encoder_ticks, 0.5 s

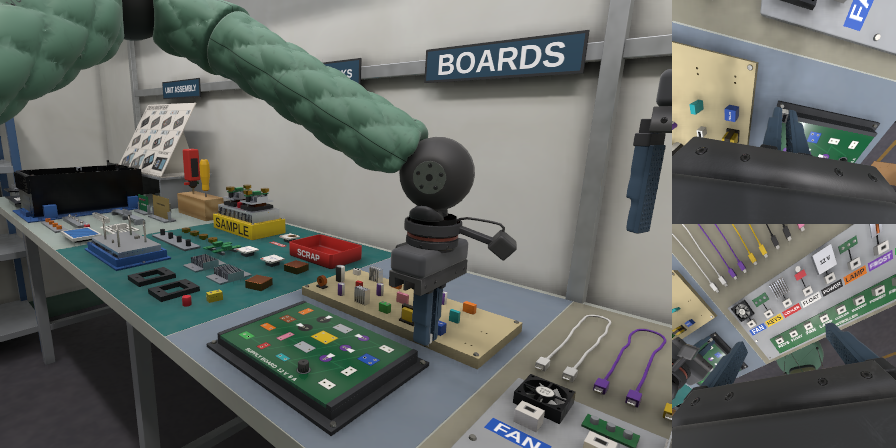R joints 106 27 -87 98 -75 98 -107, 740 8 231, 0 0 -100, 0 -100 0, 110. L joints -46 136 37 117 111 -61 -20, 688 270 42, 0 0 -100, -96 -29 0, 8. Torso joints 466. Camera 332 -116 308, 48 85 -23, 87 -49 1
3256,2354,1062,3166,1200,3165,829,110,1528,3596,2467,3378,3309,1355,1818,8,466

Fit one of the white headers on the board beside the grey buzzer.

3254,2354,1061,3164,1199,3164,828,110,1615,3523,2415,3568,3242,1359,1934,0,467
